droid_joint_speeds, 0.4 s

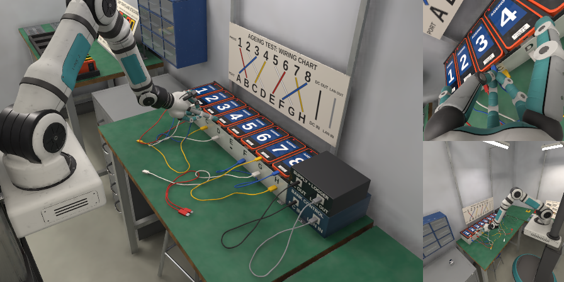R joints -38 49 106 -127 38 -16, 658 316 116, 83 3 -56, -56 12 -82, 0, tips 0 -3 147, 98 -32 140, 8 8 147, -7 8 148, -99 -32 140. Torso joints 737. Base. Camera 29 -805 861, 43 70 -57, 85 -53 -1

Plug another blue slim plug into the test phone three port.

[-0.01, 0.05, 0.03, -0.16, 0.17, 0.06, 1.00, 0.000, 0.000, 0.000, 0.000, 0.000, 0.000, 0.000, 0.000, 0.000, 0.000, 0.000, 0.000, 0.003, -0.001, 0.000, 0.000, 0.000, 0.000, 0.000]
